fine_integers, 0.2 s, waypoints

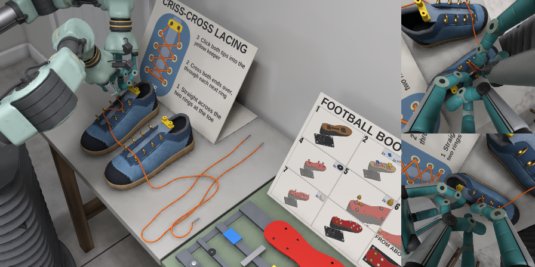R 503 112 169, 33 32 -89, -74 -49 -46, 18, tips 0 24 115, 12 7 147, -12 7 147. L 524 135 150, -14 -42 -90, -80 -49 35, 10, tips 0 -27 100, 6 -3 145, -4 -3 145. Base. Camera 461 -954 1000, 18 69 -70, 97 -26 0
50339,11187,16946,-23737,12431,-2116,1814,0,2423,11467,1176,656,14676,-1174,669,14680,52356,13503,14975,23786,-12510,1003,958,0,-2734,10026,552,-276,14487,-416,-251,14493,0,0,0

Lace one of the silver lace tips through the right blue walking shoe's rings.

50404,11248,16883,-23682,12338,-2125,1809,0,2421,11434,1149,654,14671,-1180,686,14677,52357,13499,14976,23785,-12511,1004,1581,0,-2742,10059,-994,-43,13543,1122,-200,13685,-1,-16,-1
